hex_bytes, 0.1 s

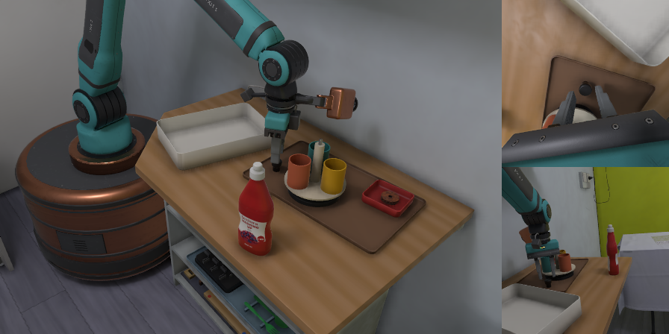R 77 553 862, 0 100 0, 25 0 97, 37. Camera 1287, 1 57 82, 100 -2 0

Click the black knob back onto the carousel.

80680184F800800800AA3
